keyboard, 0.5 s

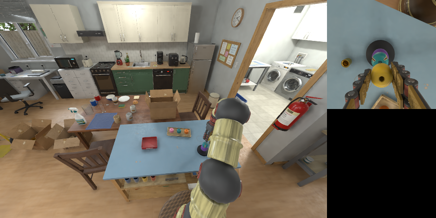R 390 788 610, -1 100 1, -87 0 -49, 40. Base. Camera 1000, 0 61 79, 100 0 0

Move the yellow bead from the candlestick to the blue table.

> a76 f32 s10 x8
